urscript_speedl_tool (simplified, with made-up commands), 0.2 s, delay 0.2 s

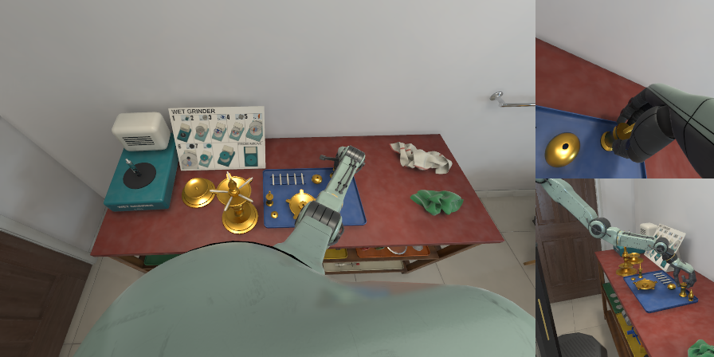R 323 865 623, 0 100 0, 37 0 93, 28, tips 20 32 149, 31 78 150, 8 80 150, -13 48 80. Base. Head -23 57. Camera 939, 0 84 55, 100 0 0

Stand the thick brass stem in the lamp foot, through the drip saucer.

speedl(in_tool([0.000, 0.000, 0.000, 0.00, 0.00, 0.00]), a=5)
rq_move(229)
set_thumb([0.002, 0.011, -0.002])
set_index([-0.002, -0.005, -0.002])
set_middle([0.000, -0.006, -0.003])
set_ring([0.000, 0.000, -0.008])
set_base([0.000, 0.000, 0.00])
set_head([0.00, 0.00])
